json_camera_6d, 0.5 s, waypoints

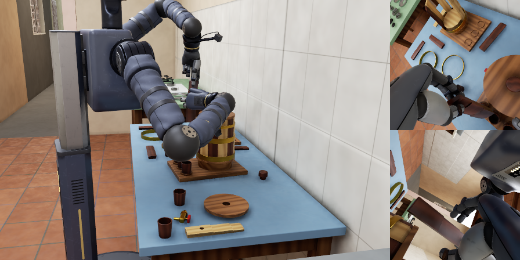R 10 -106 1346, 9 -14 99, -99 -7 8, 54, tips 15 12 124, 24 81 125, 6 81 126, -10 40 66, -22 39 59. L -4 -189 1408, -8 100 1, -8 0 -100, 5, tips 14 -37 125, 24 -57 126, 6 -58 125, -10 -42 56, -22 -42 51. Base. Camera 559, 2 -96 -27
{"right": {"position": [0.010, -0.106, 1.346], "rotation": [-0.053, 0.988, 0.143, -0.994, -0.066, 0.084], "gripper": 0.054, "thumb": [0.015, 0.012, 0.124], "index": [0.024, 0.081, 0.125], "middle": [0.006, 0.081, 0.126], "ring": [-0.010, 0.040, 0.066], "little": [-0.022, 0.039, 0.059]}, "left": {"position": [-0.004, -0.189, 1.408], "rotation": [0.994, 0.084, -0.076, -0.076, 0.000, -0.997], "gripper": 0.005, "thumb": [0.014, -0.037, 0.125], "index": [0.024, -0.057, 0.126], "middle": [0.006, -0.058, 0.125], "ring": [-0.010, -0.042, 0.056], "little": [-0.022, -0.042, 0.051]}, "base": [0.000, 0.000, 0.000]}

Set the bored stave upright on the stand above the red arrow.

{"right": {"position": [0.089, -0.024, 1.235], "rotation": [-0.176, 0.975, -0.135, -0.957, -0.137, 0.257], "gripper": 0.054, "thumb": [0.015, 0.013, 0.124], "index": [0.024, 0.081, 0.125], "middle": [0.007, 0.081, 0.126], "ring": [-0.010, 0.040, 0.066], "little": [-0.022, 0.039, 0.059]}, "left": {"position": [-0.010, -0.224, 1.512], "rotation": [0.998, 0.058, 0.006, 0.002, 0.079, -0.997], "gripper": 0.000, "thumb": [0.018, -0.060, 0.116], "index": [0.021, -0.043, 0.120], "middle": [0.006, -0.049, 0.121], "ring": [-0.011, -0.043, 0.056], "little": [-0.021, -0.042, 0.051]}, "base": [0.000, 0.000, 0.000]}
